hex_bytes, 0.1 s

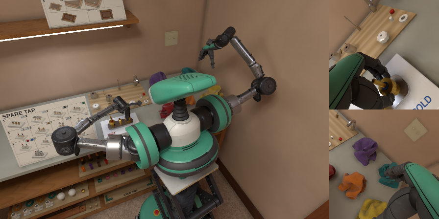R 251 532 1044, 0 100 0, -51 0 86, 96, tips 15 -12 123, 21 106 124, 4 106 125, -13 107 122, -28 104 102. L -238 839 894, -1 100 -1, 14 -1 -99, 28, tips 15 -25 124, 24 -68 125, 6 -68 125, -10 -41 57, -22 -41 52. Base. Camera 920, 0 66 75, 100 0 0

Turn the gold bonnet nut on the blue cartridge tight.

8008008008008008000008008008008008008008008008008008008008008008008008008007FF7F4A06DDF8007F27E680180E7F380680E7F37F47F77FA800800800800800800
